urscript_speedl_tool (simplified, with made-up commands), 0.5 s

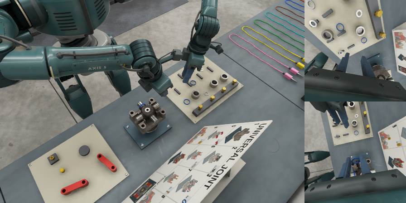R 35 541 406, 27 94 22, 62 0 -78, 26. L 136 609 524, -21 96 -17, -4 -18 -98, 36. Base. Camera 716, 1 83 55, 100 -1 0

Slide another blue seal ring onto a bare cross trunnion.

right: speedl(in_tool([-0.026, 0.017, 0.078, -0.03, -0.61, 0.00]), a=5)
right: rq_move(205)
left: speedl(in_tool([0.112, -0.107, 0.080, 0.24, 0.41, -0.79]), a=5)
left: rq_move(172)
set_base([0.000, 0.000, 0.000])
